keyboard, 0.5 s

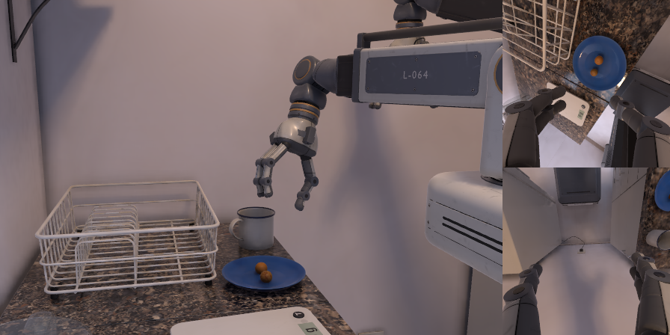R 355 43 1093, 0 100 0, -98 0 -22, 126, tips 0 -75 146, 12 74 147, -12 74 147. L 59 207 854, -27 90 -35, 81 41 43, 65, tips 0 44 146, 12 -38 147, -12 -38 147. Camera 372, 0 18 98, 100 0 0

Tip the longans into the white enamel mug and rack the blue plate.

L> d39 f72 w32 k1 j15 x4 thumb 0 2 1 index 0 -9 1 middle 0 -9 1
